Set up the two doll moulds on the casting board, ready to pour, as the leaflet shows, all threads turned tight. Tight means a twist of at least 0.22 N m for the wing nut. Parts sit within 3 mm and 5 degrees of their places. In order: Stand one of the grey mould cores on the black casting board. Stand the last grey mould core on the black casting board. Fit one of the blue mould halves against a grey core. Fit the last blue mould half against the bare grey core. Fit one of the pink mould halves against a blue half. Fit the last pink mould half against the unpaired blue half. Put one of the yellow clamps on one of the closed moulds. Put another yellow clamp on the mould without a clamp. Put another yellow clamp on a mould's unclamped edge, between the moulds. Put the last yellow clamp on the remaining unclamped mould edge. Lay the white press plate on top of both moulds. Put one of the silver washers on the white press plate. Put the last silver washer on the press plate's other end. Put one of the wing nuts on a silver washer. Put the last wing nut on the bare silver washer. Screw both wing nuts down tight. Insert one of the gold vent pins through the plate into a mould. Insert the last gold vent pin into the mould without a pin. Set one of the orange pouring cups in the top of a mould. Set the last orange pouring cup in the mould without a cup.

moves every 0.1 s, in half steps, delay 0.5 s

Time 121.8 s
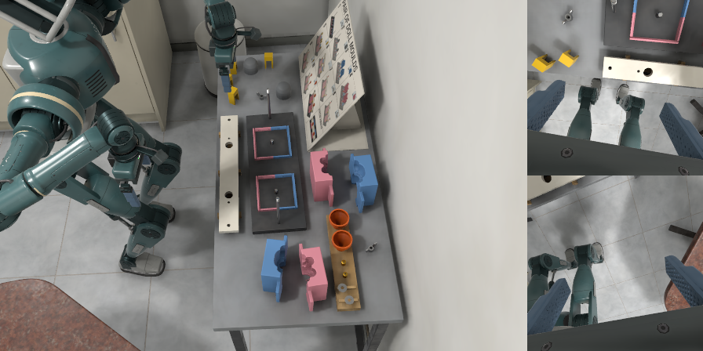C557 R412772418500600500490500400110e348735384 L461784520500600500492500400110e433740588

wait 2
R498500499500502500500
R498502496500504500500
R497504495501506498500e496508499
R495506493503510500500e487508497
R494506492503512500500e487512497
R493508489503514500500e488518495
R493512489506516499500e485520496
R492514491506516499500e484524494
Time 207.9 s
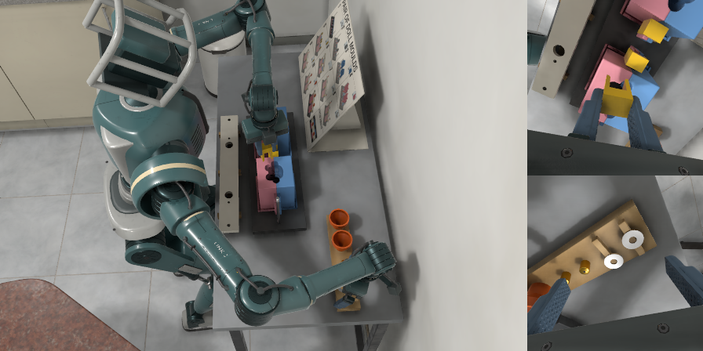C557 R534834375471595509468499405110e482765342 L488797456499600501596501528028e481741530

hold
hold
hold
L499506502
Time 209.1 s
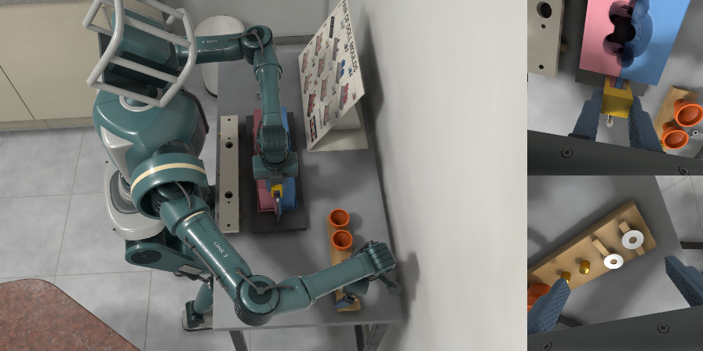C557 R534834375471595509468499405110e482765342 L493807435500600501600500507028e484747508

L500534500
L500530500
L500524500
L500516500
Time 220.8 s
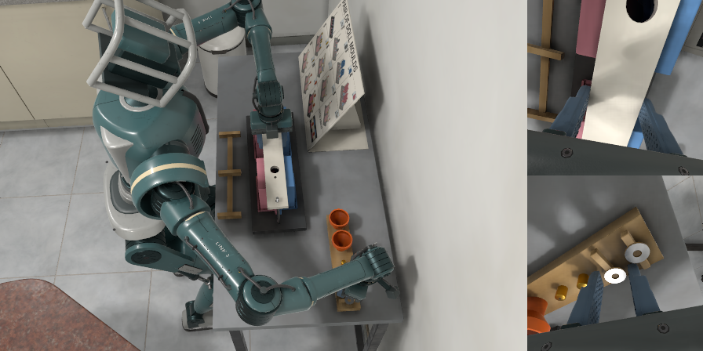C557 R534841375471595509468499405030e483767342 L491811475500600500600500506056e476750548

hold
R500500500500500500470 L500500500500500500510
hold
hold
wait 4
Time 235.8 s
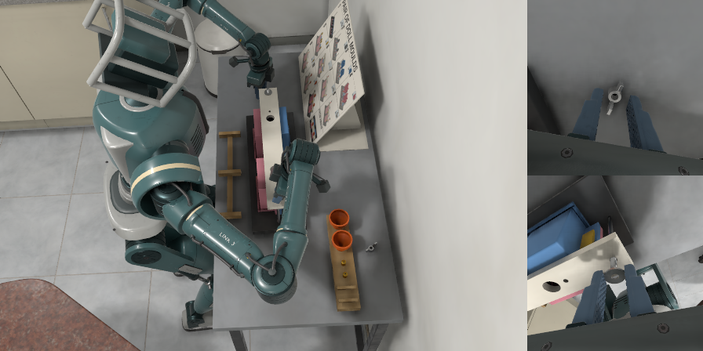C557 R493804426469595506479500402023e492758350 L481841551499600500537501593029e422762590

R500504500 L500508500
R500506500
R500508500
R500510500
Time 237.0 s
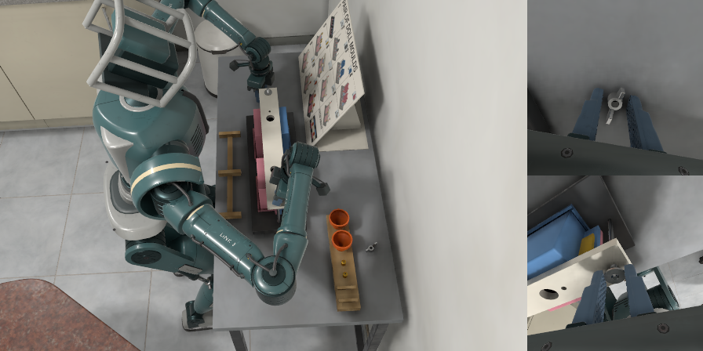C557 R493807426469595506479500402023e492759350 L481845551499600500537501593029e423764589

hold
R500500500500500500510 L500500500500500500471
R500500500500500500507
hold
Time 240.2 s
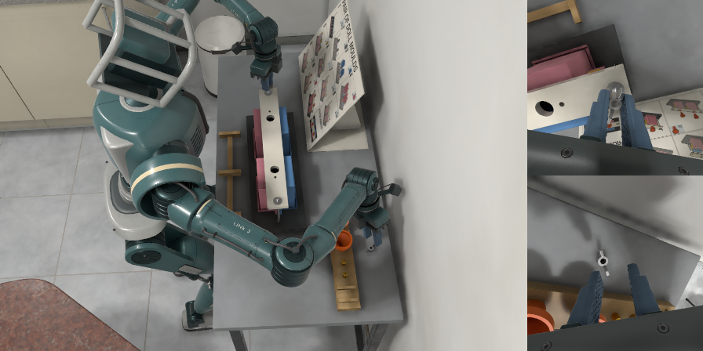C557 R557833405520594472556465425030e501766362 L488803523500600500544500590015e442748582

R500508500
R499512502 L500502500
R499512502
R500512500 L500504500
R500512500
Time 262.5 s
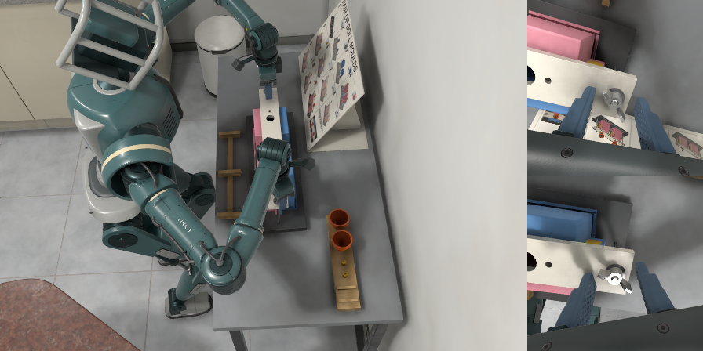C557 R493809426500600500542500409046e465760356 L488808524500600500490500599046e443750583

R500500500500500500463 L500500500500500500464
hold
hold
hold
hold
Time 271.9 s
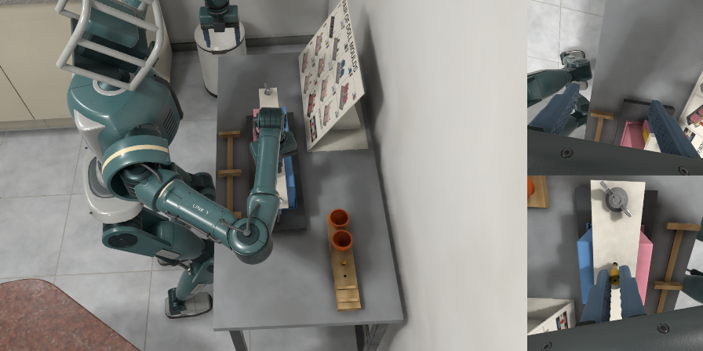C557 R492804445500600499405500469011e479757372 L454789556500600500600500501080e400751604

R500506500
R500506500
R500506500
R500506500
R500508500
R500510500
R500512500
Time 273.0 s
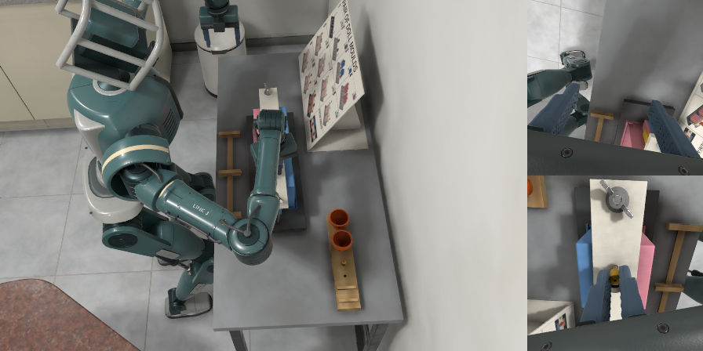C557 R492806445500600499405500469011e479758372 L454789556500600500600500501080e400751604

R500508500
hold
hold
R500502500500500500514
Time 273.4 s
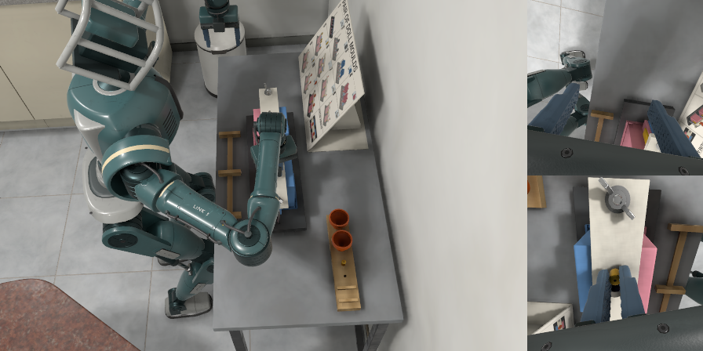C557 R492808445500600499405500469011e479759372 L454789556500600500600500501080e400751604

R500500500
hold
R500494500
R500484500
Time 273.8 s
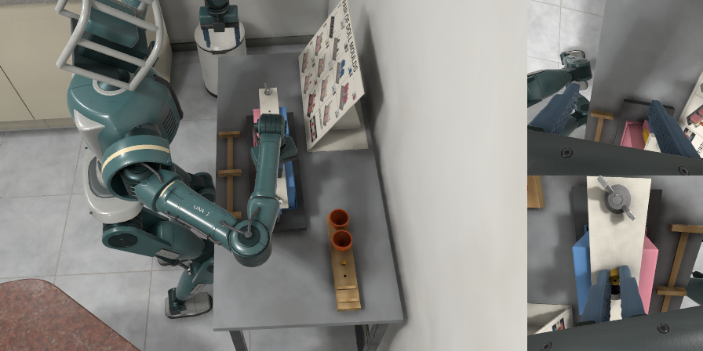C557 R492809445500600499405500469011e479760372 L454789556500600500600500501080e400751604

R503472497
R515454482
R533444463
R555462437500502500500
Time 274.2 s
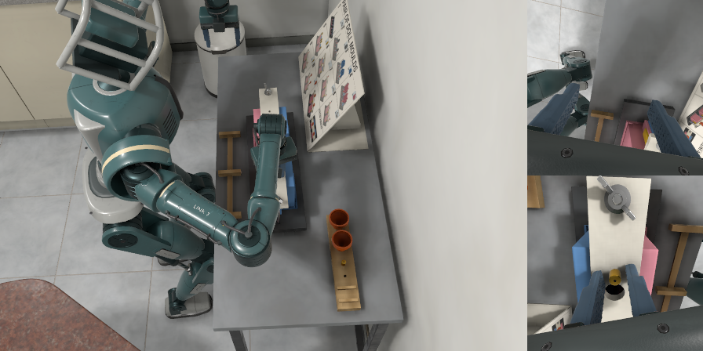C557 R492810445500600499405500469025e479760372 L454789556500600500600500501080e400751604

R570492418
R578516409
R578526409e467506465
R576534412500502500500e475504474
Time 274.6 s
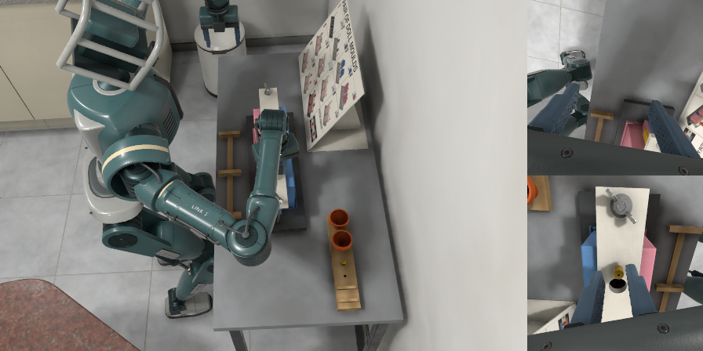C557 R494802443500600499405500469025e479758371 L454789556500600500600500501080e400751604

R574542413
R572554417498502499500
R570562418
R567564423
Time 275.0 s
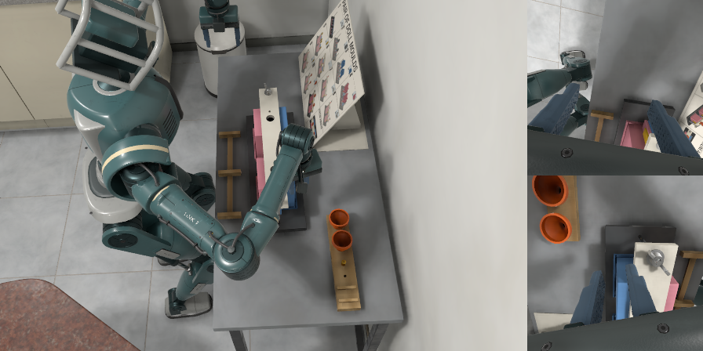C557 R509801426500600500405500470025e472757363 L454789556500600500600500501080e400751604

R563570427
R547582446
R530588467
R513572487500502500500
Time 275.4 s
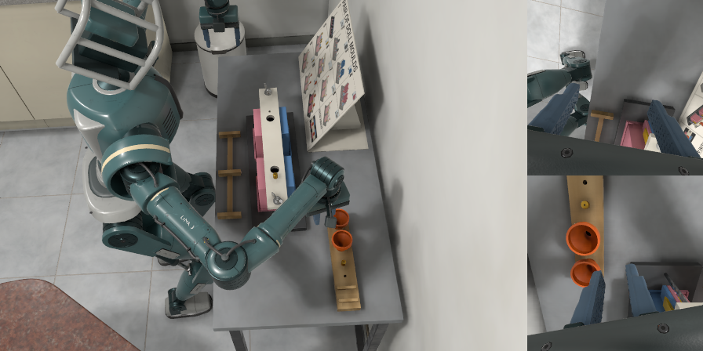C557 R524811408500600499404499471025e468759359 L454789556500600500600500501080e400750604

R504548498
R502524501
R500508500
hold
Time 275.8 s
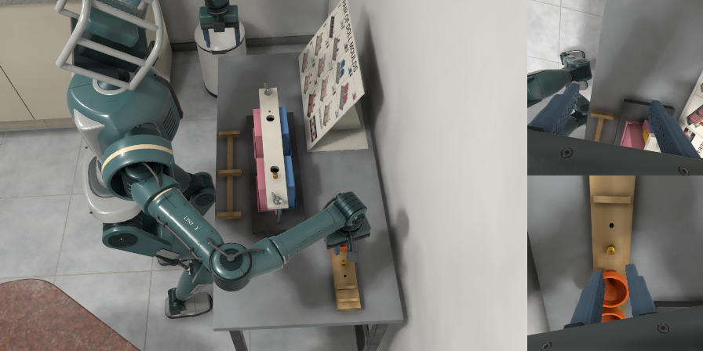C557 R535826394500600499404499471025e469764360 L454789556500600500600500501080e400750604

hold
R500512500
R500524500
R499532502
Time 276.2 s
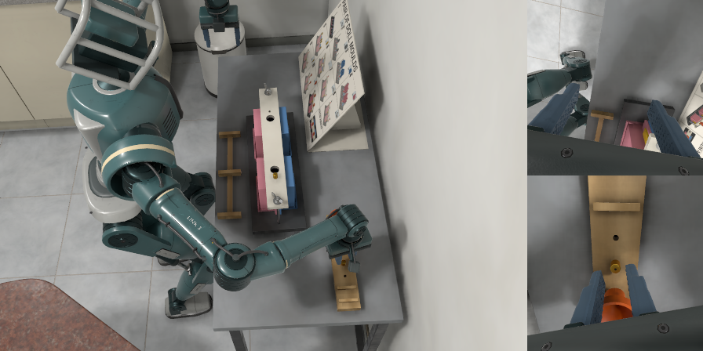C557 R537835393500600499404499472025e470767361 L454789556500600500600500501080e400750604

R499530502
R500518500
R500506500
hold
hold
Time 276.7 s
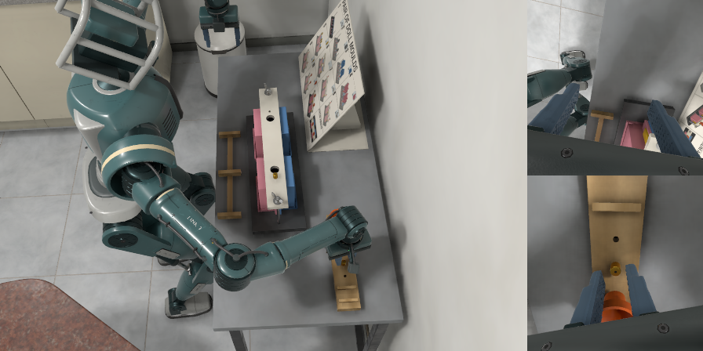C557 R536838393500600499404499472025e470768362 L454789556500600500600500501080e400750604

R500500500500500500474
hold
hold
hold
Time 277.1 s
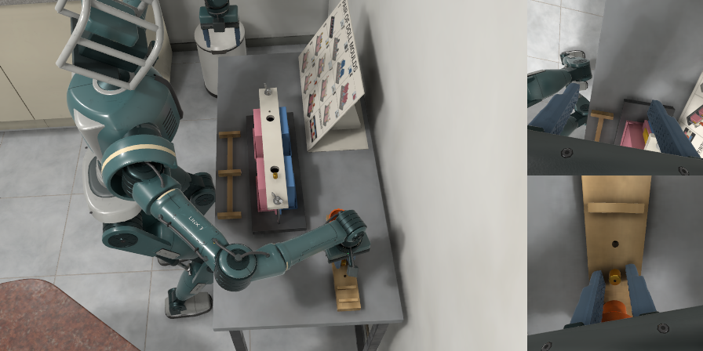C557 R536842393500600499404499472025e470770362 L454789556500600500600500501080e400750604

hold
hold
hold
hold
R500484500
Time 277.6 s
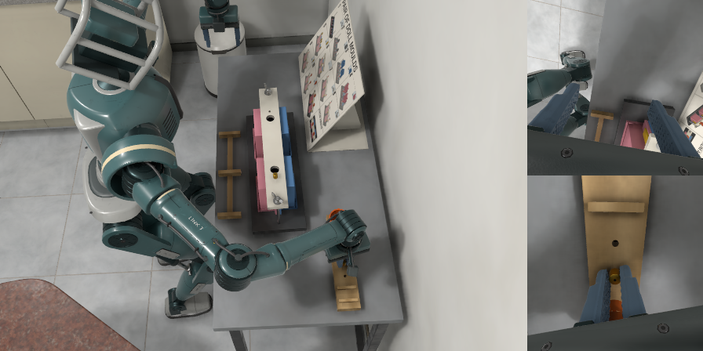C557 R536842393500600499404499472012e470770362 L454789556500600500600500501080e400750604

R500464500
R500432500
R497408503
R491396521e498462493
R480402543
R467428574
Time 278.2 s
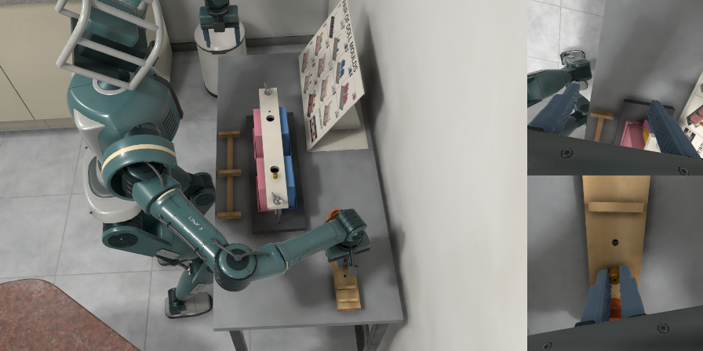C557 R536839393500600499404500472011e470769362 L454789556500600500600500501080e400750604

R458454598499498502500
R452470611
R452472611
R451472610
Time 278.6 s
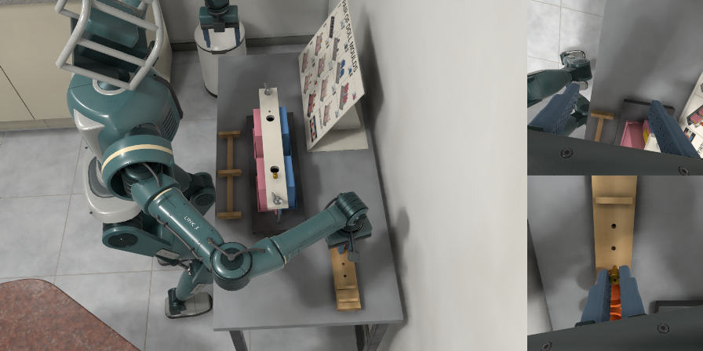C557 R535821396500600499404500472011e469764360 L454789556500600500600500501080e400750604

R451472613
R452476614500498500500e539488550
R452478611e541486560
R452478611e541488570
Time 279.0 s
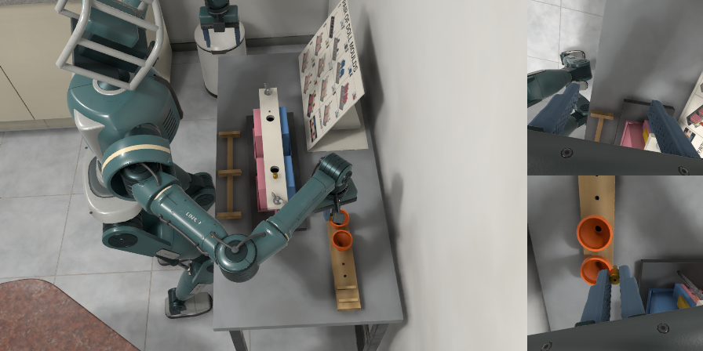C557 R526811416500600498404499471011e472760363 L454789556500600500600500501080e400751604

R454480612e540492577
R454482615503498500500e536490582
R451486615
R452488614
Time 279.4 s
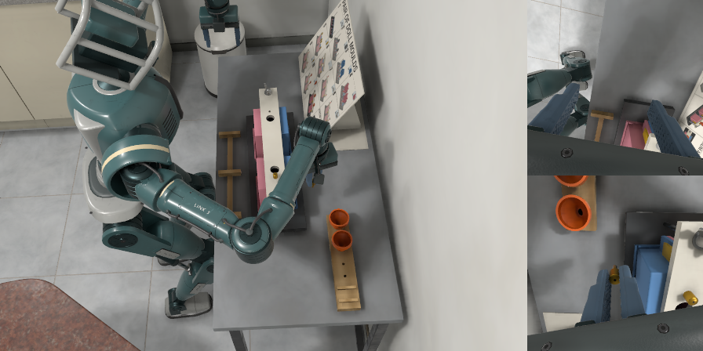C557 R515805442500600498404500471011e482758376 L454789556500600500600500501080e400750604

R452490614
R454488615
R452490614
R456500606500498500500
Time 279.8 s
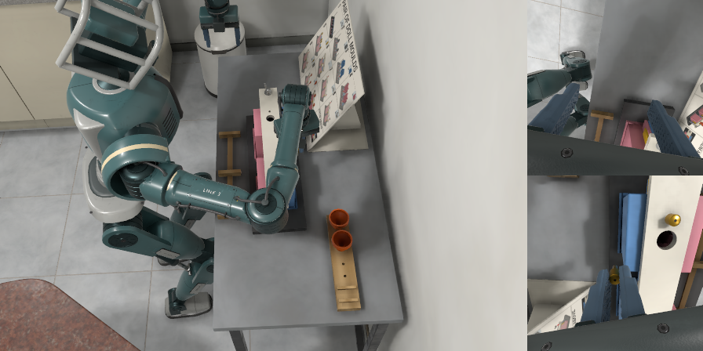C557 R506801463501600499405500470011e488756389 L454789556500600500600500501080e400750604

R461512595
R475522562
R488528527503500500500
R498520506
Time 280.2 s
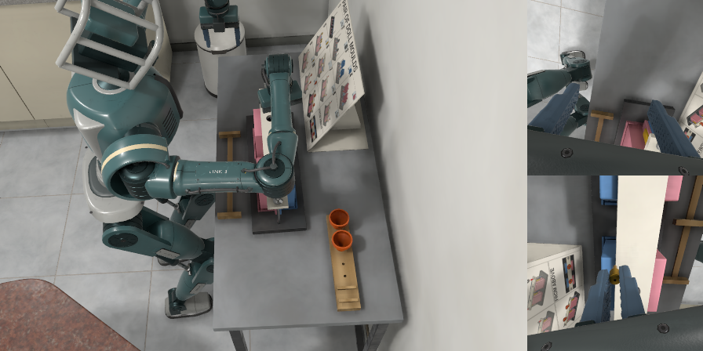C557 R497799487501600499405500470011e493755411 L454789556500600500600500501080e400750604

R500508500
hold
hold
hold
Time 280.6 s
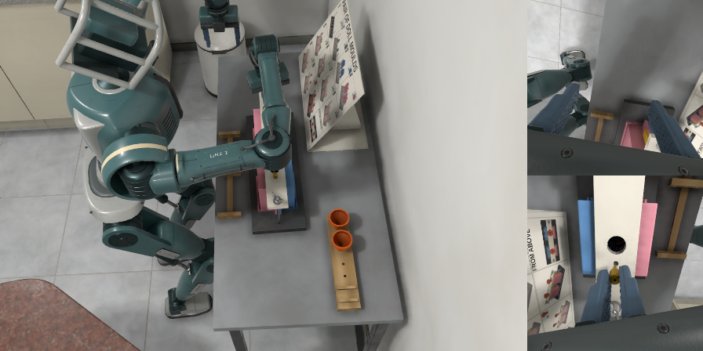C557 R490802504501600498405500469011e492754430 L454789556500600500600500501080e400750604

R500502500
R500504500
R500506500
R500506500
R500506500
R500506500
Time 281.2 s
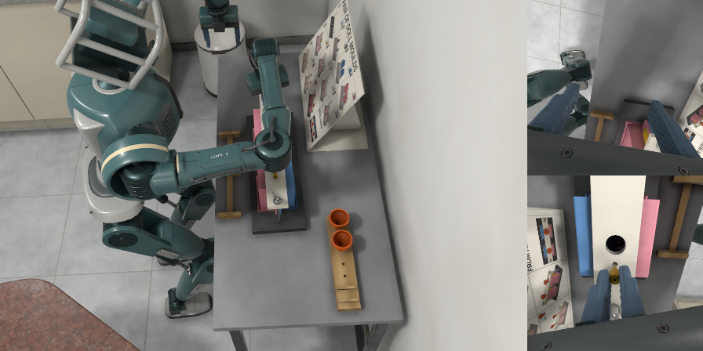C557 R489804504501600499405501469011e492756430 L454789556500600500600500501080e400750604

R500508500
R500510500
R500512500
R500512500
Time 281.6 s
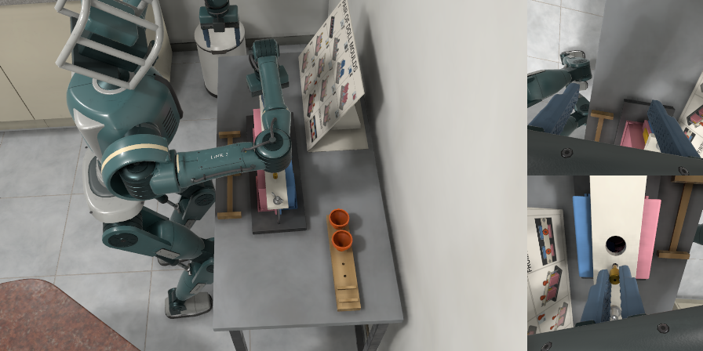C557 R489805504501600499405501469011e492756430 L454789556500600500600500501080e400750604

R500512500
R500512500
R500510500
R500506500
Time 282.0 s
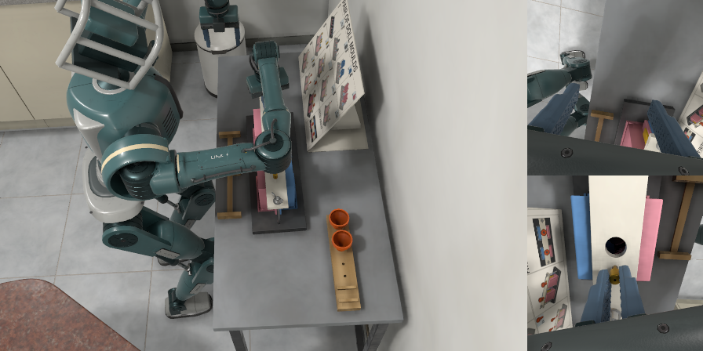C557 R489807504501600499405501469011e492757430 L454789556500600500600500501080e400750604

hold
R500502500
hold
hold
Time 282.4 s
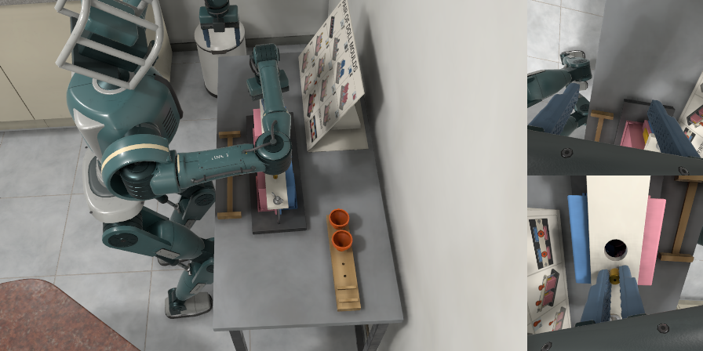C557 R489809504501600499405501469011e492759430 L454789556500600500600500501080e400750604

R500502500499500502540
R500500500499500502540
R500500500500500500540
R501494498501500498540
R504484493501500498537
R511476481
R525472448
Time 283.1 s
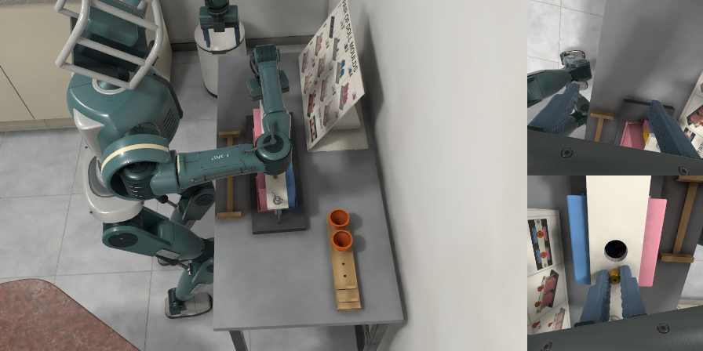C557 R489810504500600499405500469017e492759430 L454789556500600500600500501080e400750604

R543472414
R552474390
R557478384500502500500
R557484381
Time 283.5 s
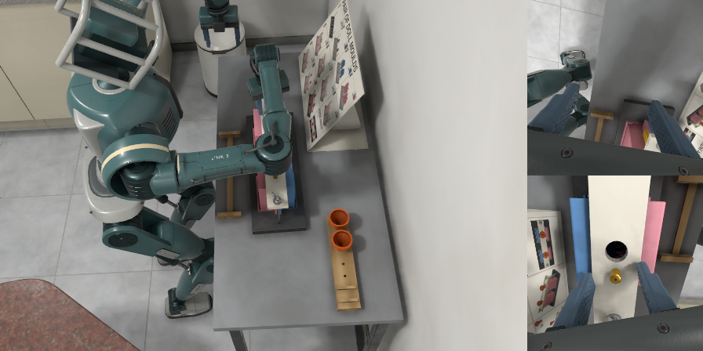C557 R490808503501600499405501469053e492758429 L454789556500600500600500501080e400750604

R557492381
R556504383
R556516383
R556528383497502500500
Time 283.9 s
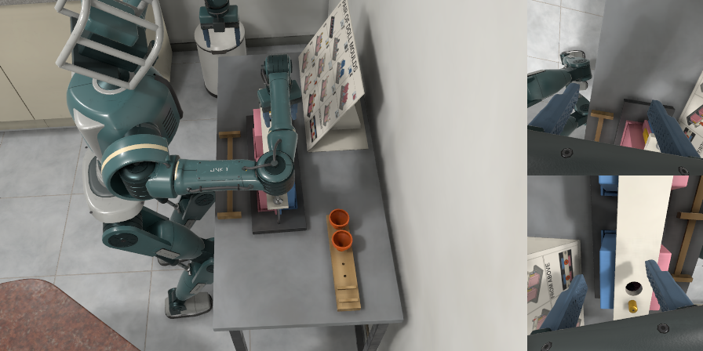C557 R499802485501600500405501469068e493756413 L454789556500600500600500501080e399750604

R556538385
R555546387
R552554390
R552560393
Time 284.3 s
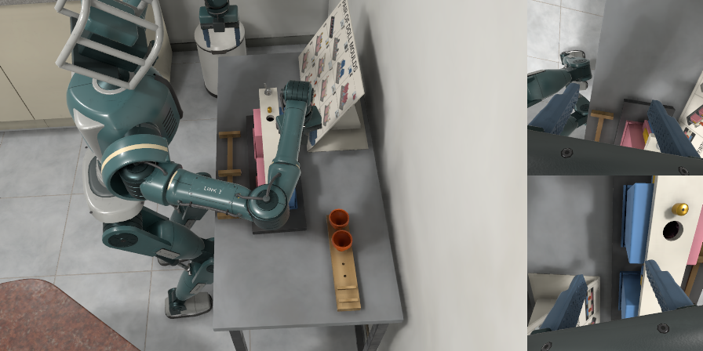C557 R511801460501600500405500470068e489756391 L454789556500600500600500501080e399750604

R550562396500502500500
R548560402e474508468
R544558409
R535542430
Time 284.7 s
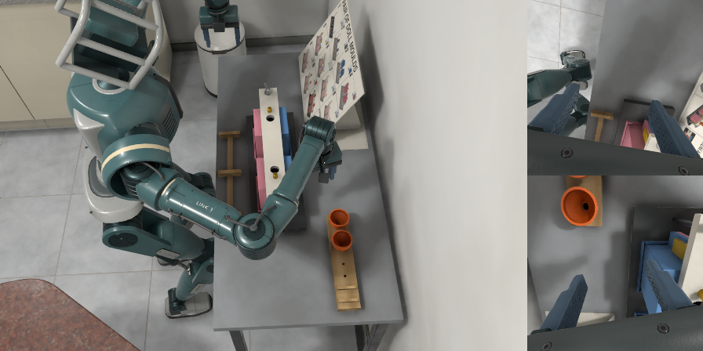C557 R522809436500600499404500471068e482760375 L454789556500600500600500501080e399750604

R521528455
R509512479
hold
hold
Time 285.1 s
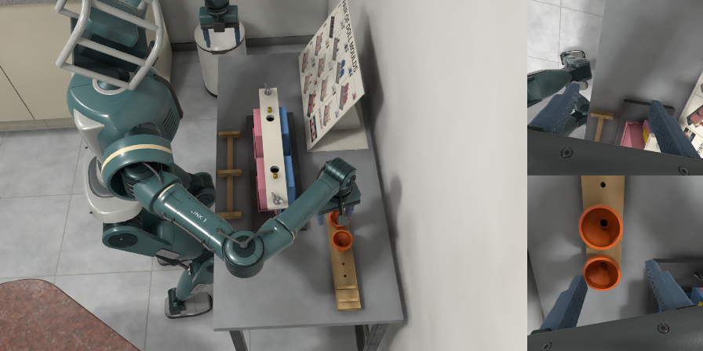C557 R533824412500600499404500471068e475764366 L454789556500600500600500501080e400751604

hold
R502514501
R502530501
R500538500
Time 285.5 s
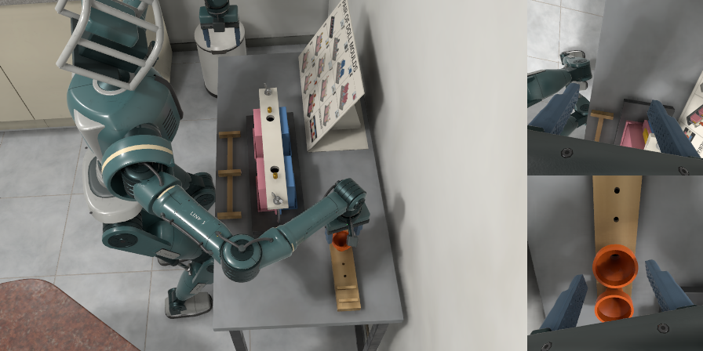C557 R536827406500600499404499471068e474765365 L454789556500600500600500501080e400751604

R500534500
R499522502
hold
hold
hold
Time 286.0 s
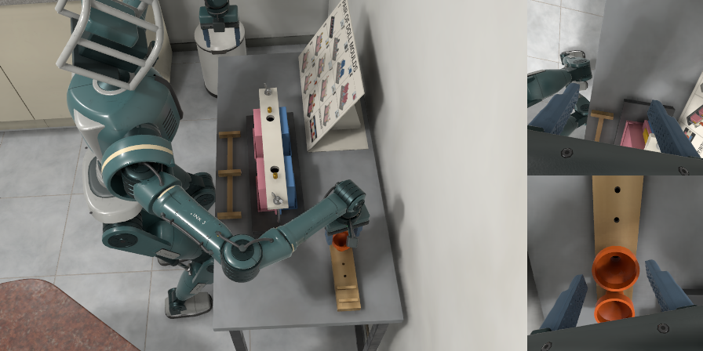C557 R536830406500600499404500471068e474766366 L454789556500600500600500501080e400751604

R500500500500500500460
R500500500500500500460
R500500500500500500460
R500500500500500500460
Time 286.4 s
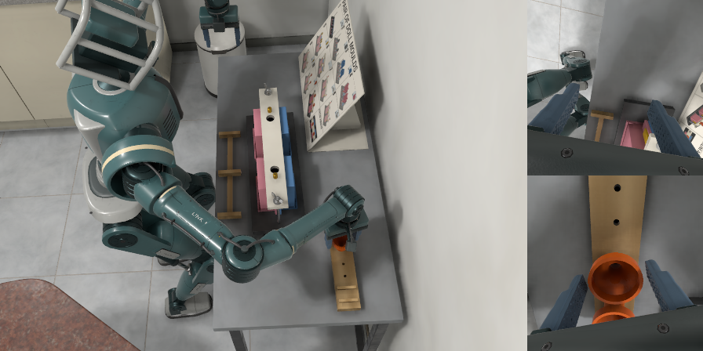C557 R536835406500600499404500471068e474768366 L454789556500600500600500501080e400751604

R500500500500500500490
R500500500500500500490
R500500500500500500490
hold
hold
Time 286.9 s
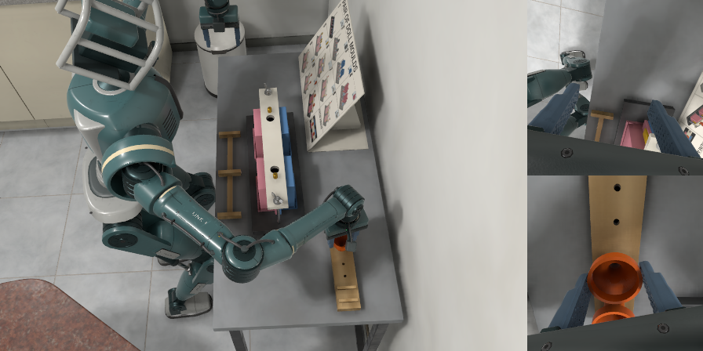C557 R536835406500600499404500471055e474768366 L454789556500600500600500501080e400751604

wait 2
R500484500
R500464500
R500432500
R493408505
R475400524
R453410547
R435426566500498500500
R427438575
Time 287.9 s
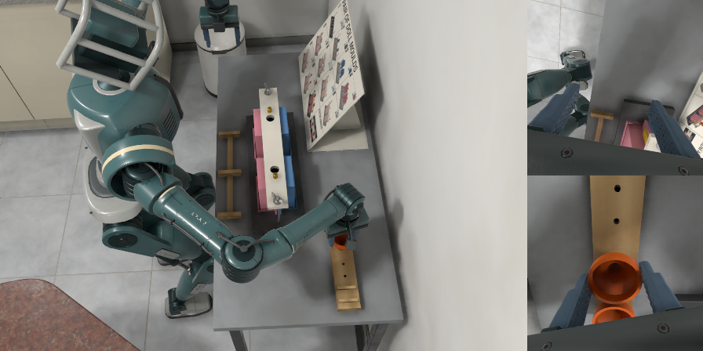C557 R536832406500600499404500471055e474766366 L454789556500600500600500501080e400751604

R424444580499498502500
R422444581
R421444583e521474525
R422444581502498501500e524468533
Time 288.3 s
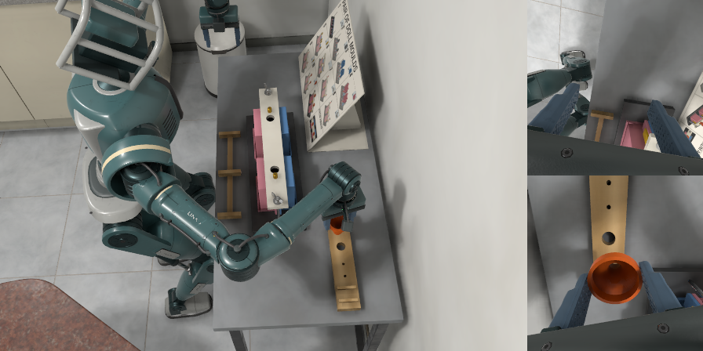C557 R531813411500600499404500471055e473761364 L454789556500600500600500501080e400751604

R421444580
R425452578
R433480569
R446510556
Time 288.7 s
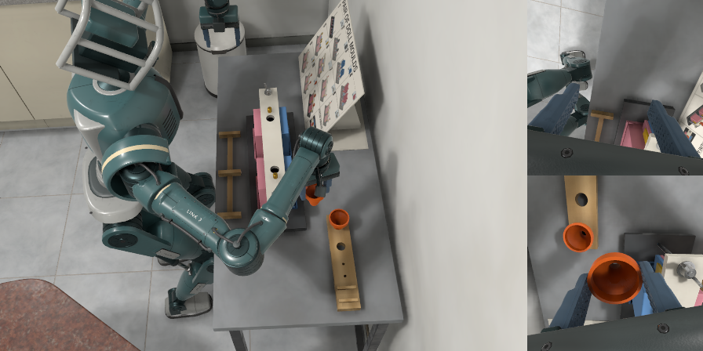C557 R516800427501600498405500470055e475757366 L454789556500600500600500501080e400751604

R468530533
R490534512
R499524502
hold
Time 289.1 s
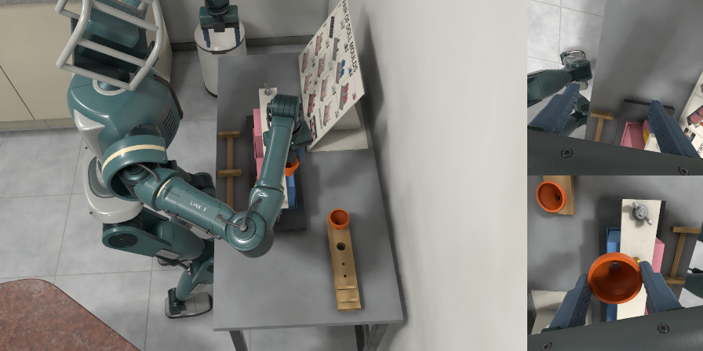C557 R500789444501600499405500470055e480751374 L454789556500600500600500501080e400751604

hold
hold
hold
hold
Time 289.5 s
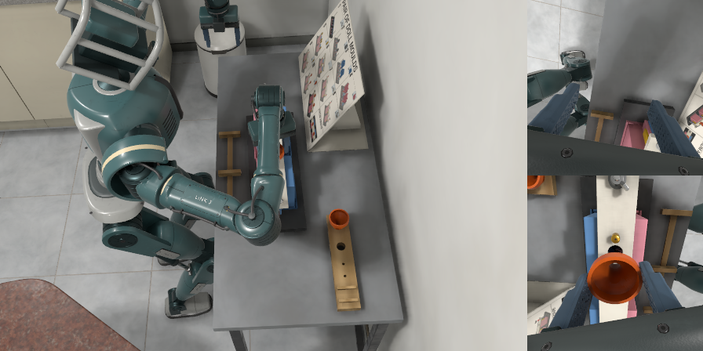C557 R492793452500600499405500470055e484752379 L454789556500600500600500501080e400751604

R503498500
hold
R501500498
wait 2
R500506500
R499514502
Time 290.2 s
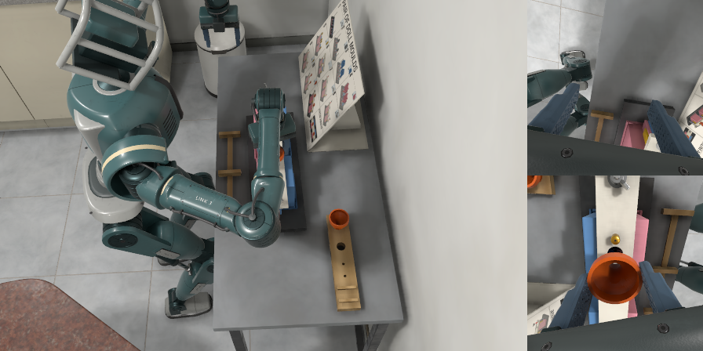C557 R492794452500600499405500470055e484753379 L454789556500600500600500501080e400751604

R499522502
R500524500
R500522500
R500518500
R500518500
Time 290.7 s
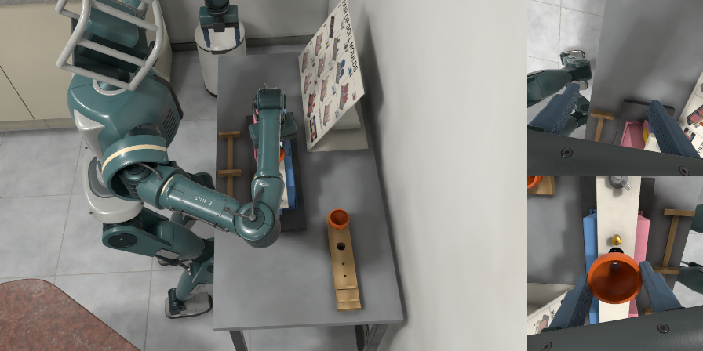C557 R492795452500600499405500470055e484753379 L454789556500600500600500501080e400751604

R500520500
R500516500
R500510500
hold
